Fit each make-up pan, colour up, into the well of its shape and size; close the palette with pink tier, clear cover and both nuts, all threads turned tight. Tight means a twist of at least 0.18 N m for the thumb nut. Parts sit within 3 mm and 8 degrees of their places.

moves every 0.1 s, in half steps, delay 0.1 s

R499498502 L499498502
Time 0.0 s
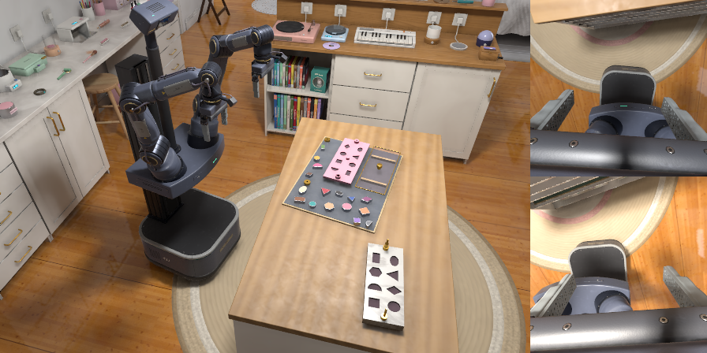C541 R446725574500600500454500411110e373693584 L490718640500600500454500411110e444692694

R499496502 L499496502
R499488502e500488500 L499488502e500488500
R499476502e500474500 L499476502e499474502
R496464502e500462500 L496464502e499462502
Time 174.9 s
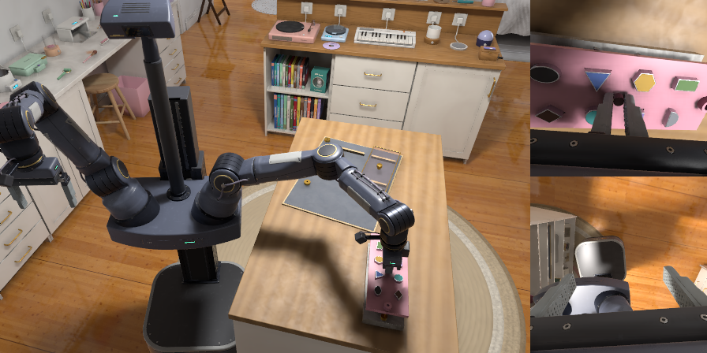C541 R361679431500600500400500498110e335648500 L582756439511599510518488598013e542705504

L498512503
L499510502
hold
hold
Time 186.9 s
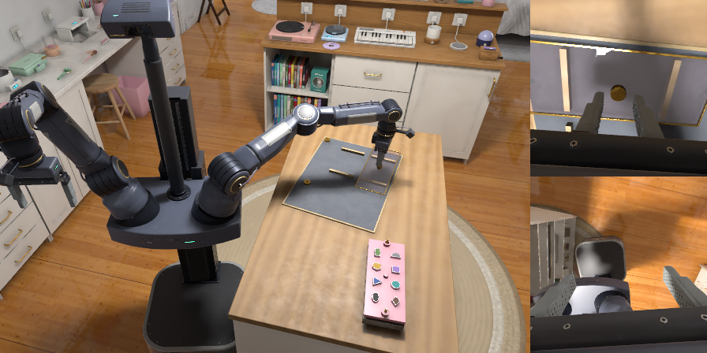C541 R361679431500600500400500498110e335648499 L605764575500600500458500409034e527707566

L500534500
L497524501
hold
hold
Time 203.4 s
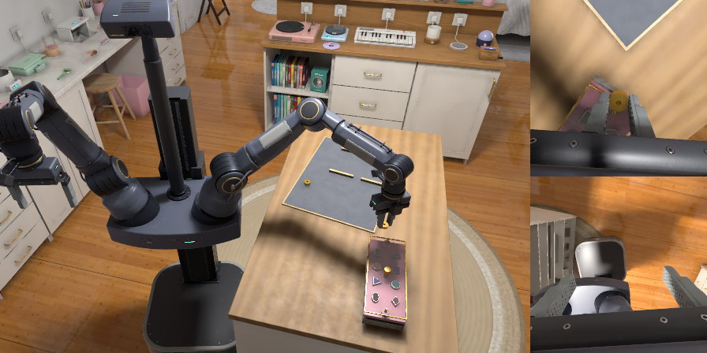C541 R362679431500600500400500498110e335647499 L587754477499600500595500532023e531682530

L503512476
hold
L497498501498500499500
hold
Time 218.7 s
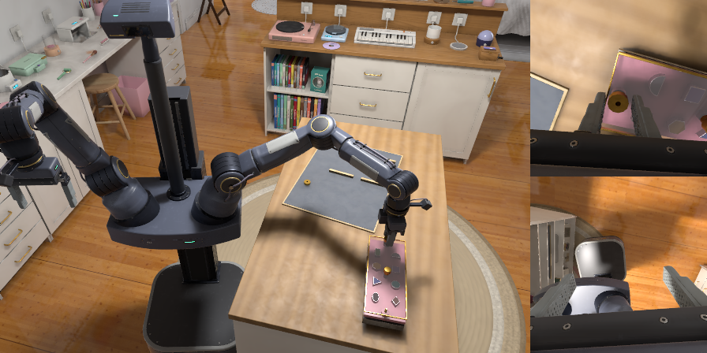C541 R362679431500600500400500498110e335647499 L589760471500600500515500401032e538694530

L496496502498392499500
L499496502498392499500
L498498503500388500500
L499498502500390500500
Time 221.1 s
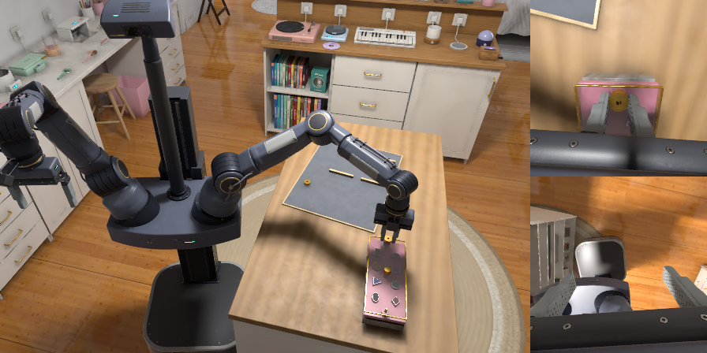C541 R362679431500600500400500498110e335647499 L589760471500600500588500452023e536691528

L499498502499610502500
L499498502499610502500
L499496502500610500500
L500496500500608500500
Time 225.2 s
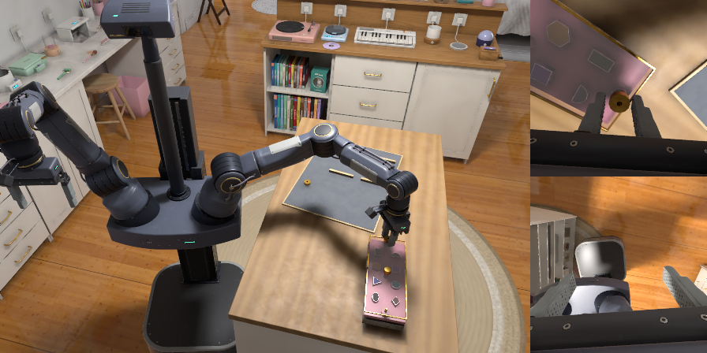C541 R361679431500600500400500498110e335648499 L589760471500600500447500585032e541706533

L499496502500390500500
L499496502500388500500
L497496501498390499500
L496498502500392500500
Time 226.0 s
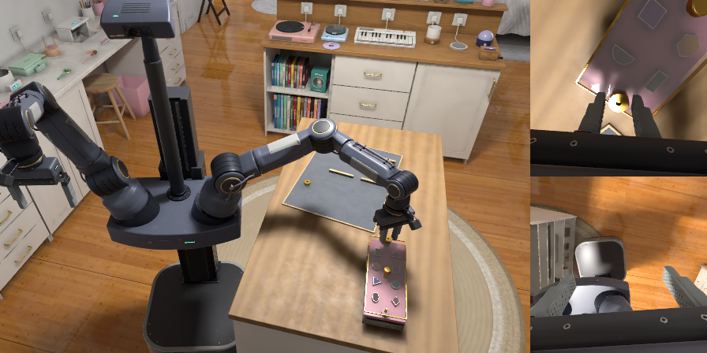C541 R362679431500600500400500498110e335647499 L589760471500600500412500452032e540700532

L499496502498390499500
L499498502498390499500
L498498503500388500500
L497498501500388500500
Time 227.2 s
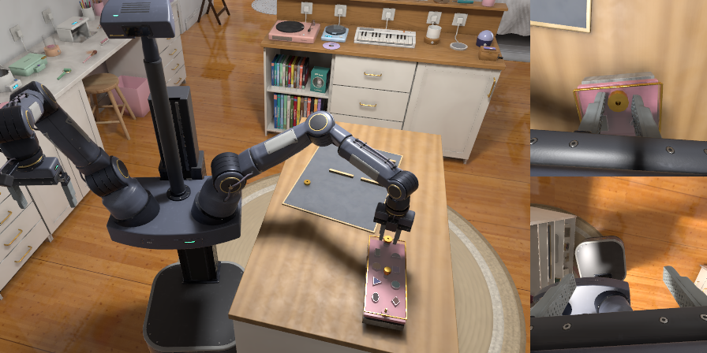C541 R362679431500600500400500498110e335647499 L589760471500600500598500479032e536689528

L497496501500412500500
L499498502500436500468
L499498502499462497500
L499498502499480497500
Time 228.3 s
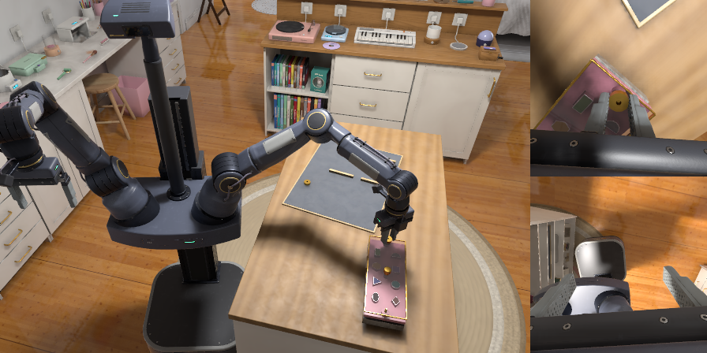C541 R362679431500600500400500498110e335647499 L589760471500600500591500541023e535687526

L496498502500590500500
L498498503500608500500
L499498502500610500500
L499498502502608501500
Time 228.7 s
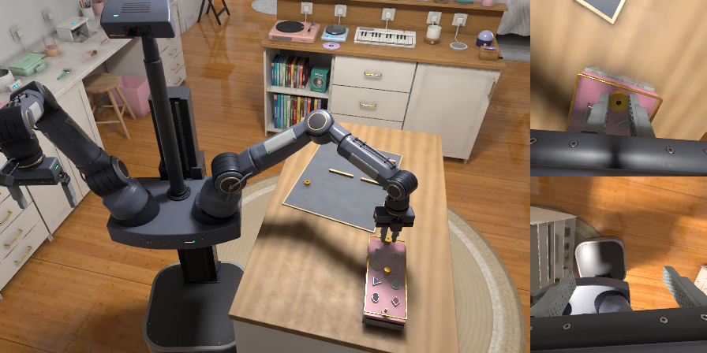C541 R361679431500600500400500498110e335647499 L589760471500600500598500479023e536690528

L499498502502608501500
L499498502500610500500
L499498502500610500500
L499498502500610500500
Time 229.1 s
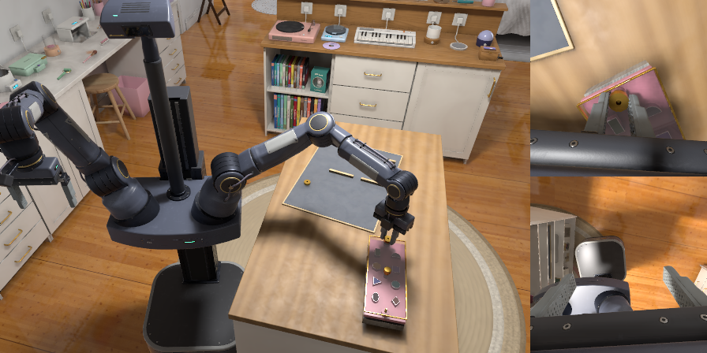C541 R362679431500600500400500498110e335647499 L589760471500600500544500410023e537694530

L499498502500608500500
L499498502500610500500
L500498500500610500500e508524505
L500498500500610500500
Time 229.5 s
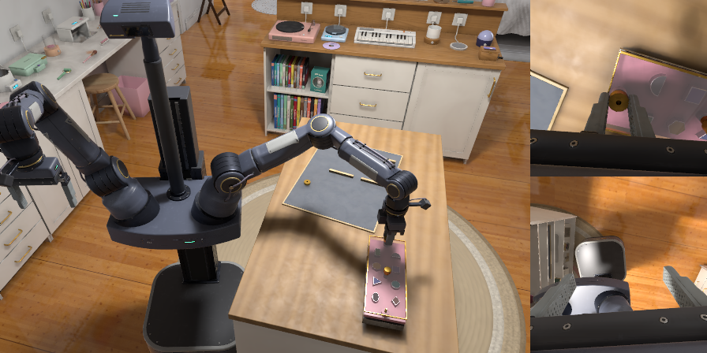C541 R361679431500600500400500498110e335647499 L589760471500600500476500403023e539697532

L500498500500612500500
L500498500500610500500
L500498500500610500500
L498498499500610500500
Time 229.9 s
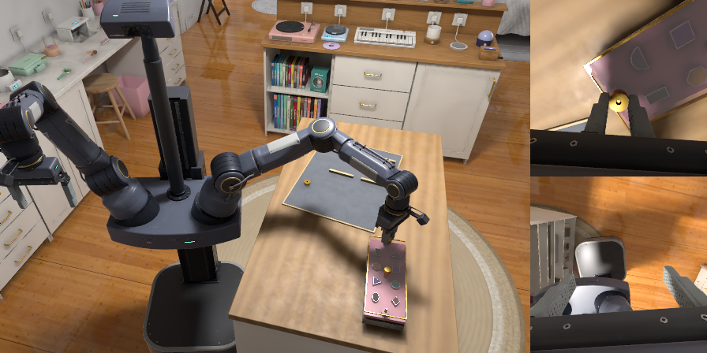C541 R362679431500600500400500498110e335647499 L589760471500600500413500451023e540701532

L498498499500608500500
L498498499500610500500
L498498499500610500500
L498498499500612500500
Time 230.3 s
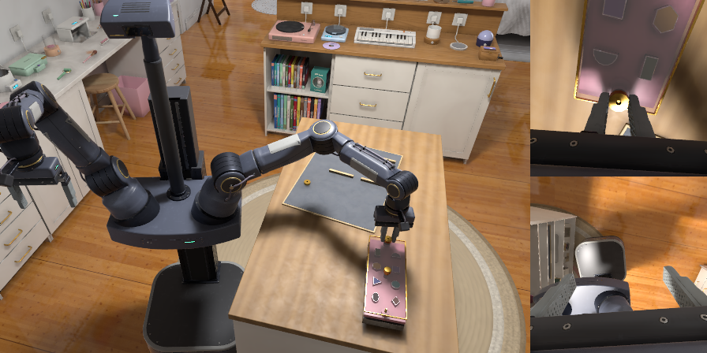C541 R362679431500600500400500498110e335647499 L589760471500600500404500529023e540703533

L498498499500610500500e504518500
L497498501500608500500
L497498501500608500500
L497498501500610500500
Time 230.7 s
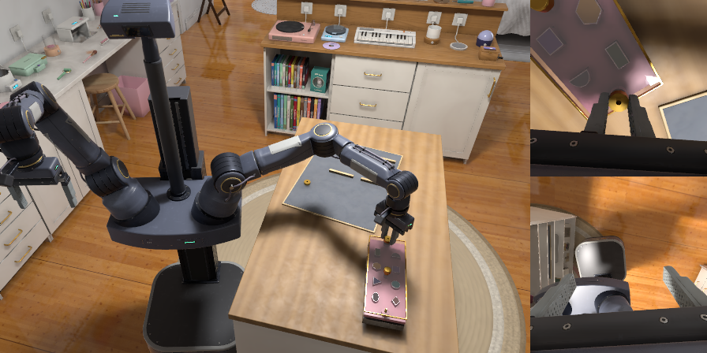C541 R362679431500600500400500498110e335648499 L589760471501600500455500589023e541706533

L497498501500606500500
L497498501500588500500
L497498501500562500510
L497498501502538501509
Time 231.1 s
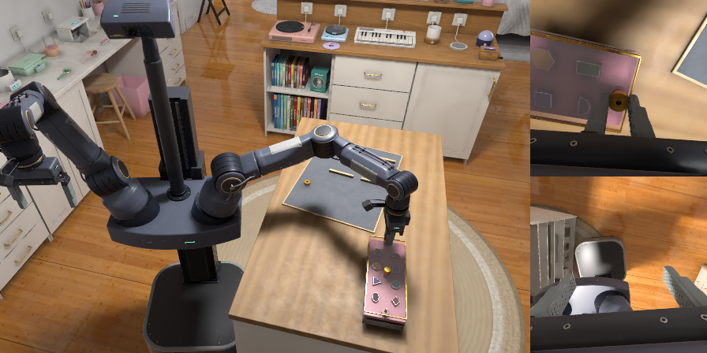C541 R362679431500600500400500498110e335648499 L589760471501600500523500597023e541707534

L497498501502520501500
hold
hold
hold
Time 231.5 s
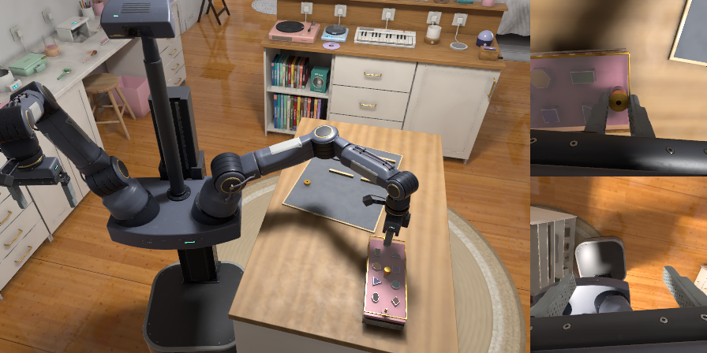C541 R362679431500600500400500498110e335648499 L589760471500600500536500593023e541707533

hold
hold
hold
L498496503498454499500e501502503
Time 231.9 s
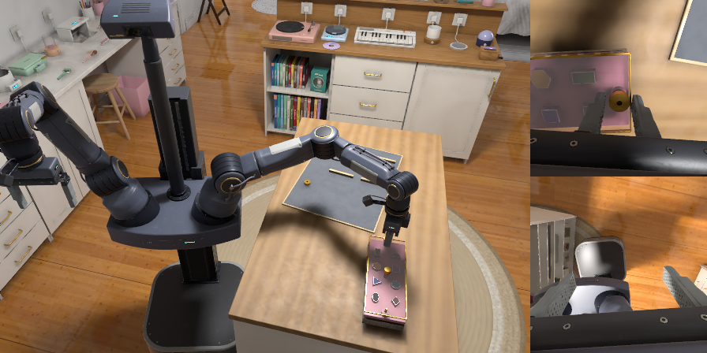C541 R361679431500600500400500498110e335648499 L589760471500600501536499593032e541707533

L498496503498410499500
L499498502500392500500
L499498502500392500500
L497498501500388500500
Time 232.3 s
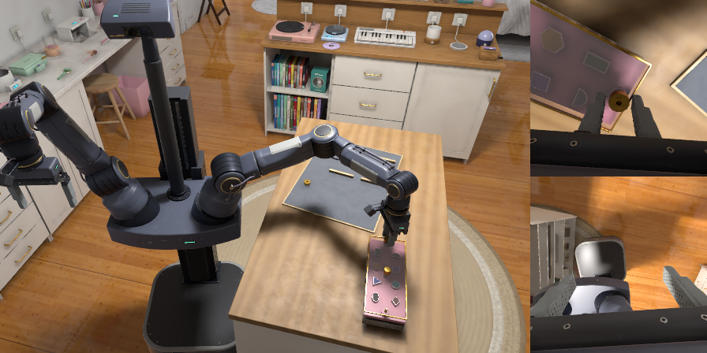C541 R362679431500600500400500498110e335648499 L589760471500600500465500593032e541706533

L496498502500390500500
L499498502500390500500e498494499
L499498502500388500500
L497498501500390500500
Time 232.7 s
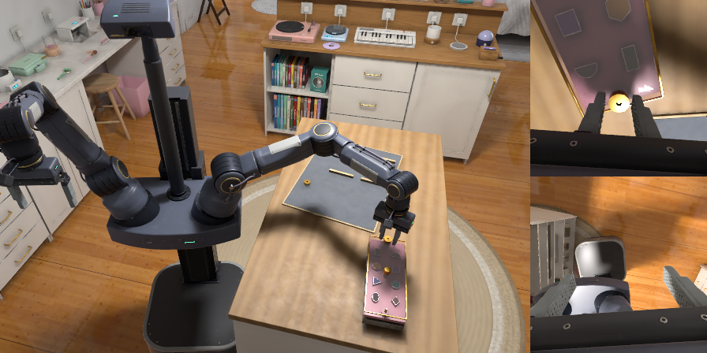C541 R362679431500600500400500498110e335647499 L589760471500600500408500538032e541704533

L496496502500392500500
L498496503500392500500
L499498502500388500500
L499498502499388497500
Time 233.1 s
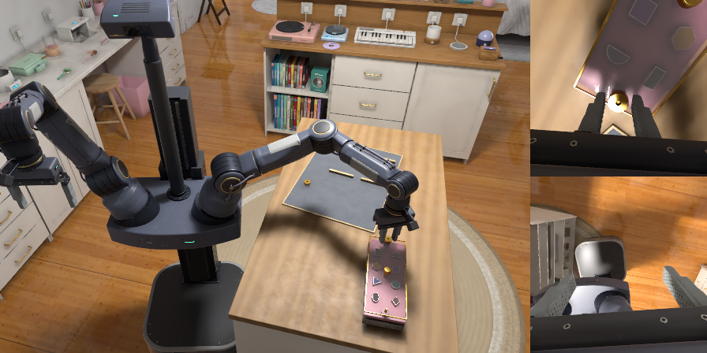C541 R361679431500600500400500498110e335648499 L589760471500600500409500460032e540701532

L497498501500390500500e497490498
L499498502500390500500
L499498502500392500500
L496496502498392499500
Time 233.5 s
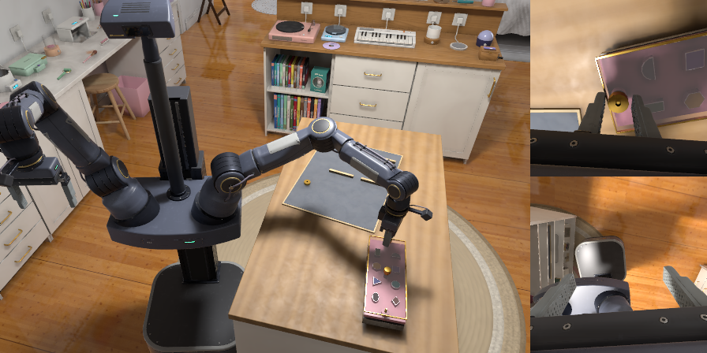C541 R362679431500600500400500498110e335647499 L589760471500600501466501406032e539698531

L496496502498388499500
L499498502500388500500
L499498502500388500500
L499498502500390500500
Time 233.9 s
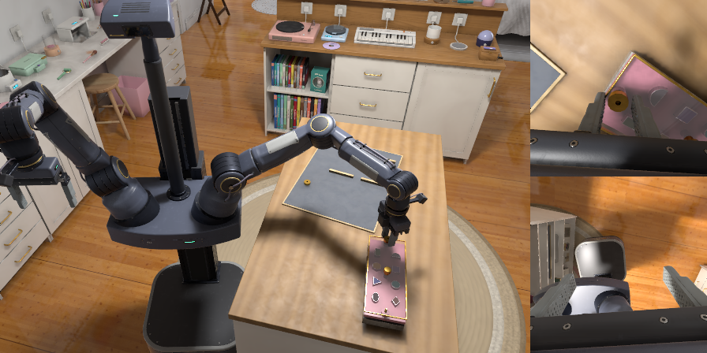C541 R362679431500600500400500498110e335647499 L589760471500600500545500411032e538694530

L498496503500394500500
L497496501498414499500
L497498501498434499468
L498498503500462500500
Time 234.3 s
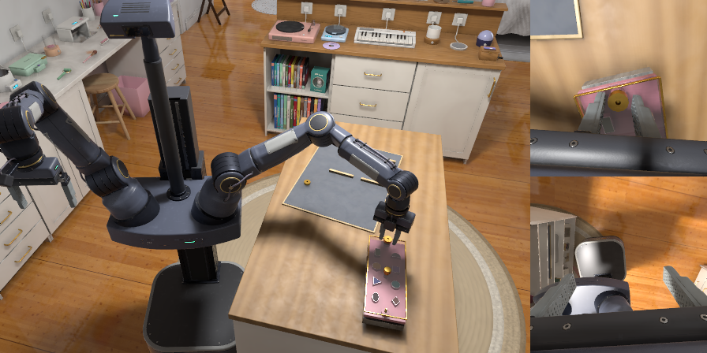C541 R361679431500600500400500498110e335647499 L589760471500600500591500459032e537691529

L499498502500482500500
L497498501
hold
hold
hold
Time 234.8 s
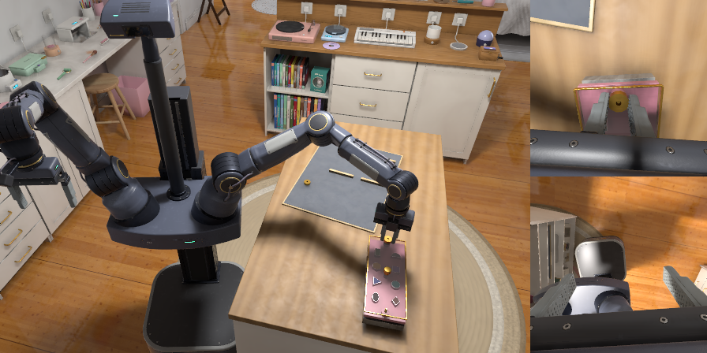C541 R362679431500600500400500498110e335647499 L589760471500600500593500464023e536691528

hold
L497498501500544500500
L497498501500590500500
L497498501500608500500e509524512
L497498501500612500500
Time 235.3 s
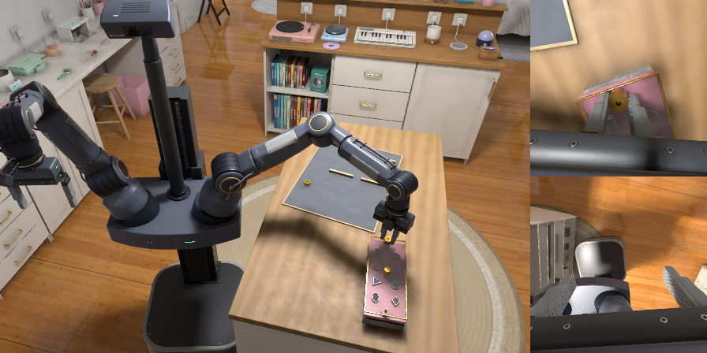C541 R362679431500600500400500498110e335647499 L589760471500600500555500416023e537694530

L497498501500612500500
L497498501500612500500
L497498501500612500500
L497498501500612500500
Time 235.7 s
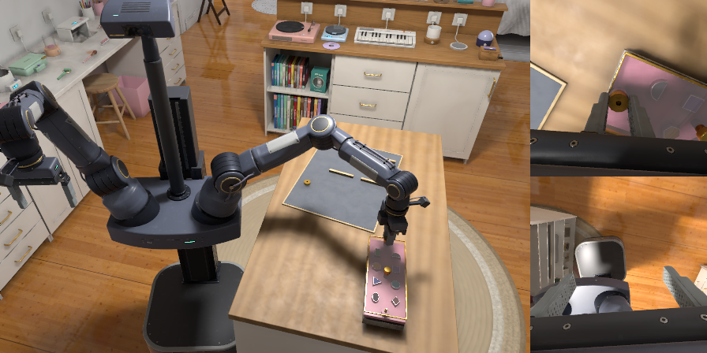C541 R362679431500600500400500498110e335647499 L589760471500600500486500401023e539697531

L497498501500612500500
L497498501500612500500
L497498501500612500500
L497498501502612501500
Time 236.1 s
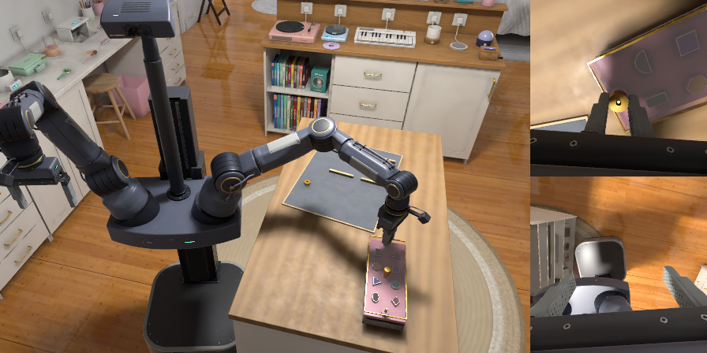C541 R362679431500600500400500498110e335647499 L589760471501600500413500451023e539700532

L497498501502612501500
L497498501500612500500
L497498501499614502500
L497498501499608502500e506522501
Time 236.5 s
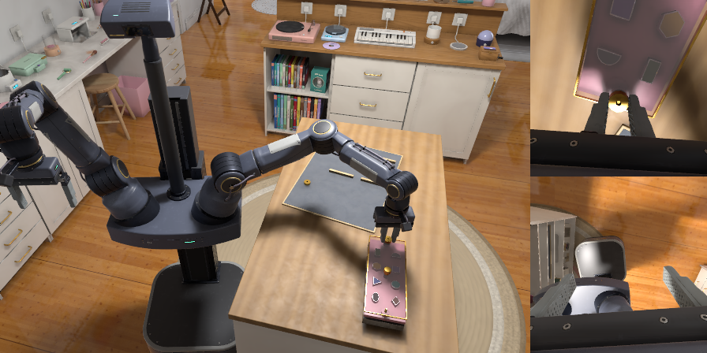C541 R362679431500600500400500498110e335647499 L589760471500600500402500521023e540702533

L497498501500588500500
L497498501500566500500
L497498501500556500500
L497498501500554500500
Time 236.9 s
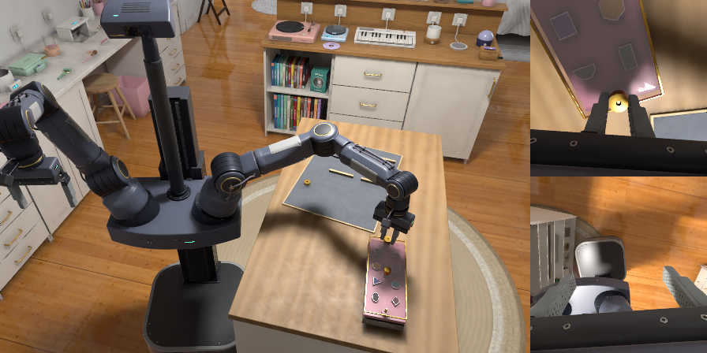C541 R362679431500600500400500498110e335647499 L589760471500600500428500569023e541705533

L497498501500554500500
L497498501500552500500
L497498501500532500500
hold
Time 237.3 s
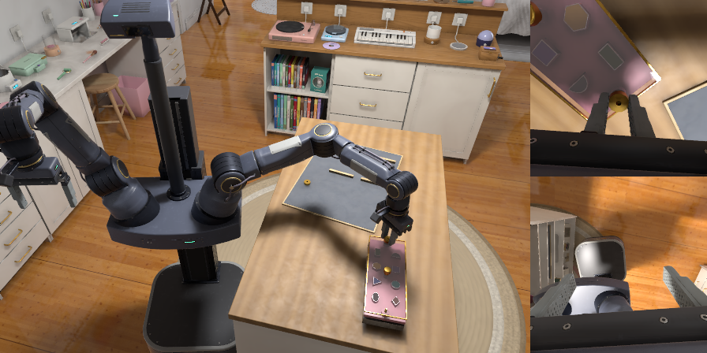C541 R362679431500600500400500498110e335647499 L589760471500600500454500589023e541706533

hold
L497498501500510500500
L497498501500518500500
L497498501500520500500
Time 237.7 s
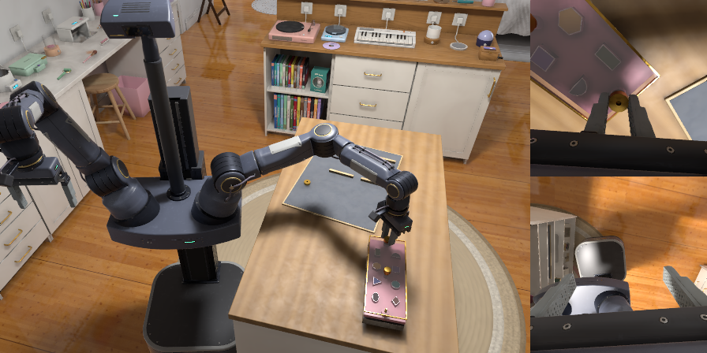C541 R362679431500600500400500498110e335647499 L589760471500600500460500592023e541706533

L497498501500520500500
L497498501500522500500
L497498501500520500500
L497498501500514500500
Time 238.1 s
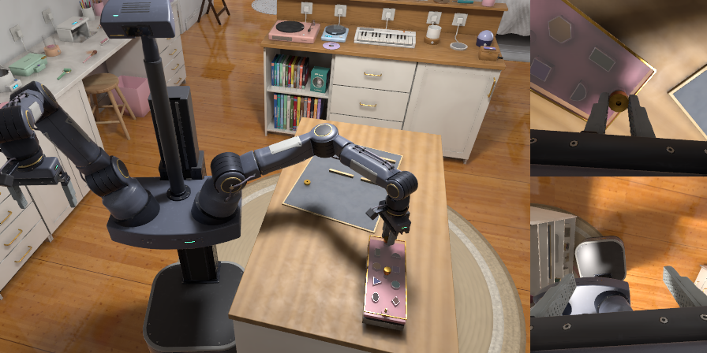C541 R362679431500600500400500498110e335647499 L589760471500600500473500596023e541706533

hold
hold
L497498501500508500500
L497498501500514500500
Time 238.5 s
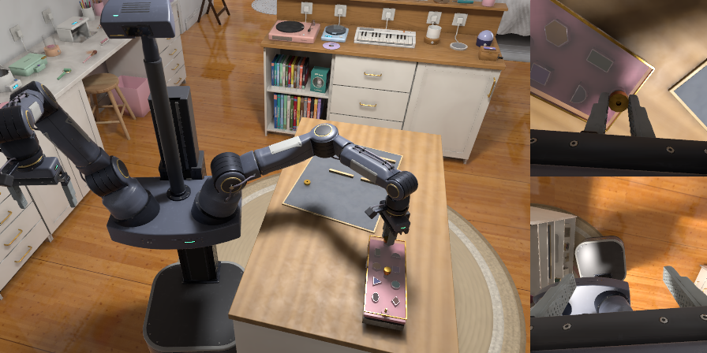C541 R362679431500600500400500498110e335647499 L589760471500600500477500597023e541706533

L497498501500516500500
L497498501500518500500
L497498501500518500500
L497498501499516502500
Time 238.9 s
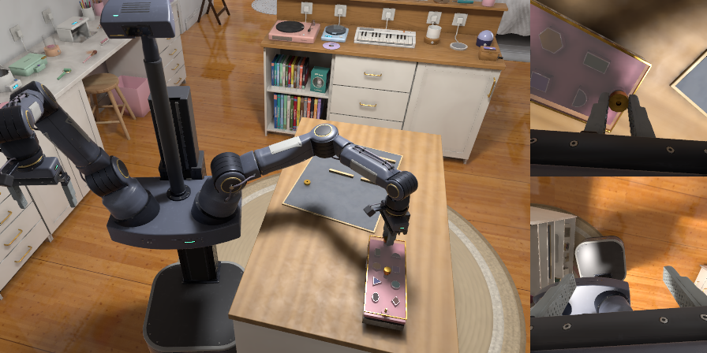C541 R362679431500600500400500498110e335647499 L589760471501600500488500599023e541706533

L497498501499512502500
hold
hold
L497498501500502500510
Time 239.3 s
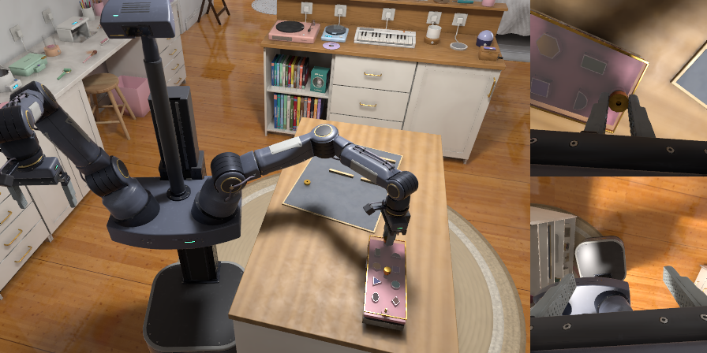C541 R362679431500600500400500498110e335647499 L589760471500600500493500600023e541707533

L497498501500502500509
hold
hold
L499498502
hold
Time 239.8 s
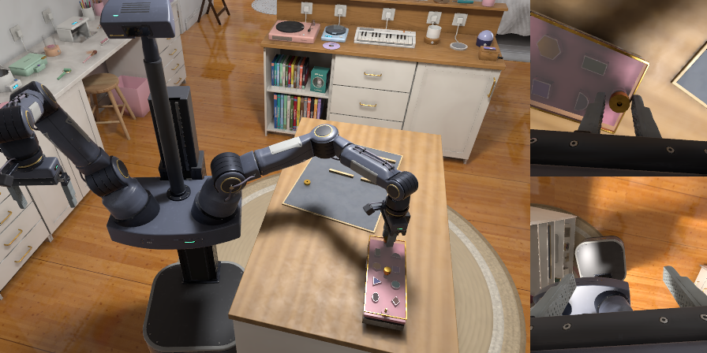C541 R361679431500600500400500498110e335647499 L589760471500600500494500600032e541707533

L499494502
L499478502
L496460507498496499503
L478462531498484499500
L461474558500470500500e478478566
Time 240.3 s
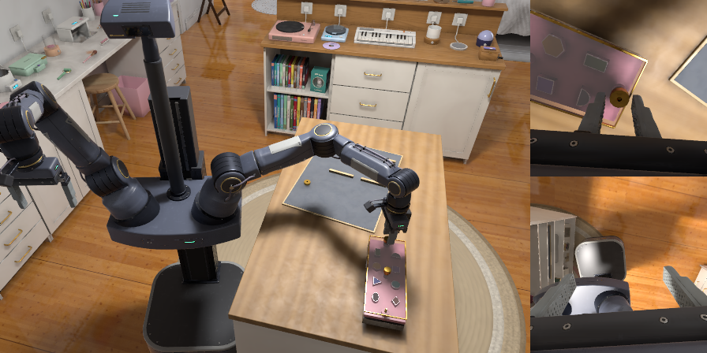C541 R362679431500600500400500498110e335647499 L588755472500600500491500600032e540703536

L455486573500462500500
L451492578500460500500
L451496575500462500500
L451500575501462503500
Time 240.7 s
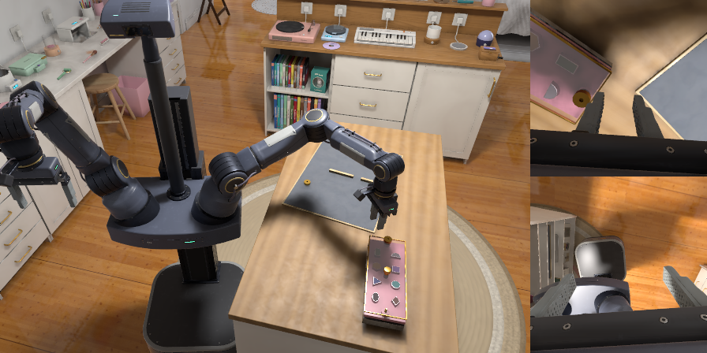C541 R361679431500600500400500498110e335647499 L577753489501600500462500592035e532698553

L451502575499460502500
L451502575500460500500e448486569
L452502574500462500500
L452502574501462503500
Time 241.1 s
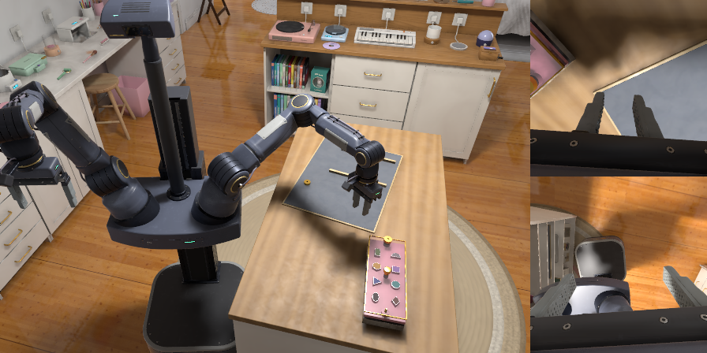C541 R361679431500600500400500498110e335648499 L568754502501600500439501579035e520694568

L452504574501462503500
L452506574500462500500
L452506574500462500500e431494554
L451508575500462500500e429498550
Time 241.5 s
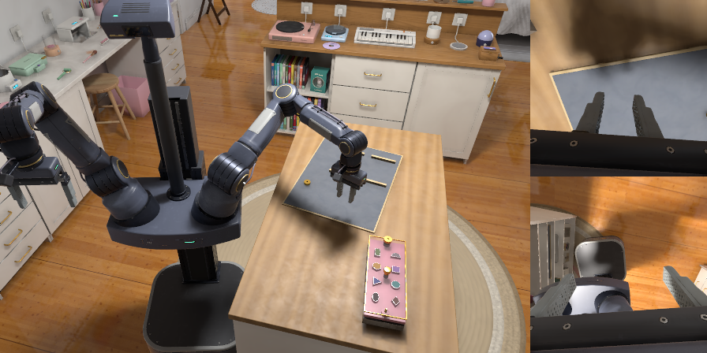C541 R361679431500600500400500498110e335648499 L558755518501600500419501559035e505691579

L453510572500462500500e428498545
L455510573500462500500e425496541
L454510575499462502500e423498537
L451514575501460503500e421500533
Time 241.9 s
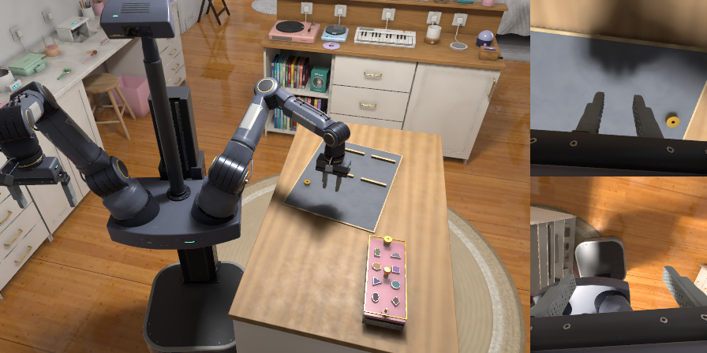C541 R361679431500600500400500498110e335647499 L546757535501600500405501531035e489691588

L452516574502460501500
L453518572500462500500
L455524569500462500500
L458528564500464500500
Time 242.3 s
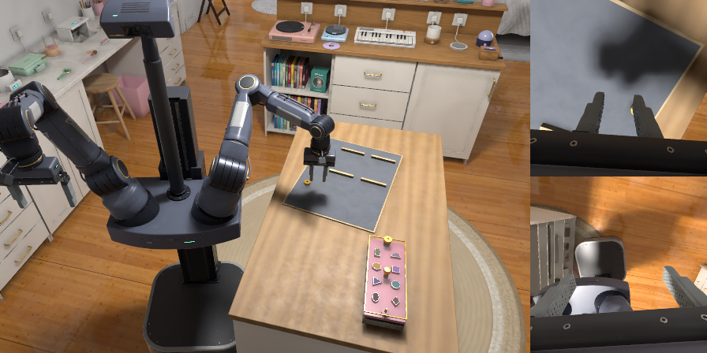C541 R361679431500600500400500498110e335648499 L537761549501600500400501506035e471691593

L470530548500472500500
L484528525500484500500e481516507
L494518510
L498508503502498501500
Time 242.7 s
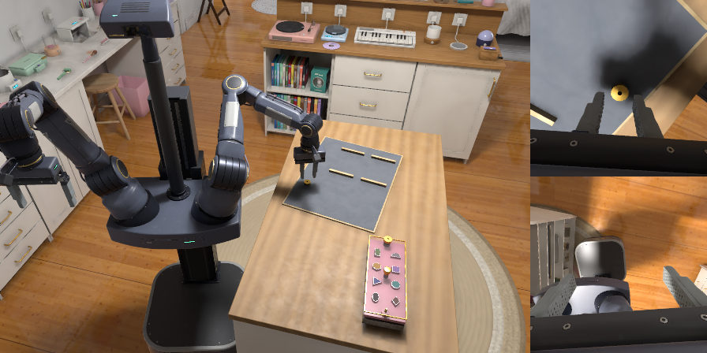C541 R361679431500600500400500498110e335648499 L532767557501600500401500488035e464694595

hold
hold
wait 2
L501498498
L502500497
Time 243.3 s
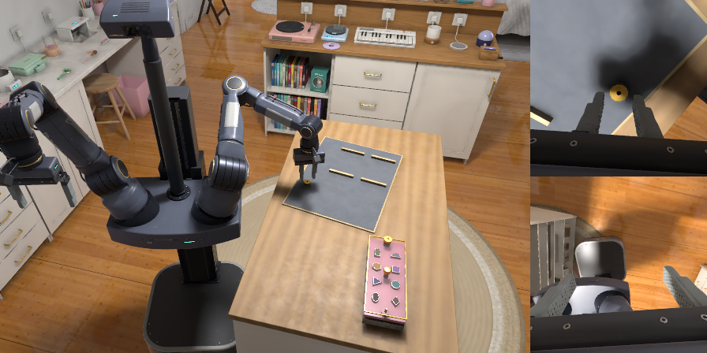C541 R361679431500600500400500498110e335647499 L532768557500600500401500488035e465693595

hold
hold
hold
L498500499500486500500
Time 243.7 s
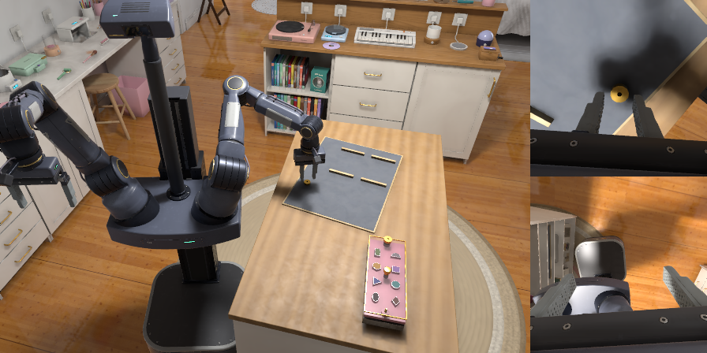C541 R361679431500600500400500498110e335647499 L532768557500600500401500487035e465693595

L498502499500472500500
L498504499500468500500
L500504500500468500500
L500504500500466500500e501496498
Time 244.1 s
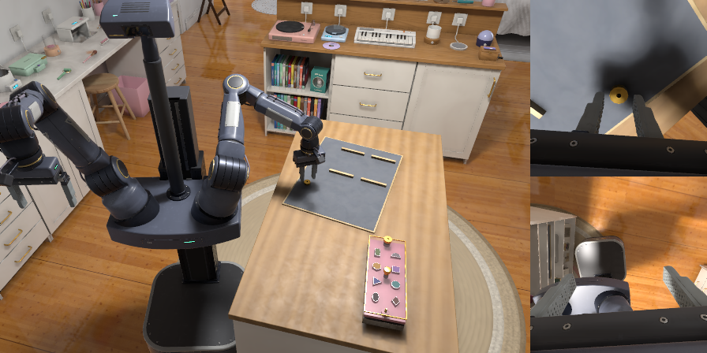C541 R361679431500600500400500498110e335647499 L532768557500600500406500466035e466691593

L500504500500466500500
L498506499500468500500
L500506500500468500500
L500510500498478499500
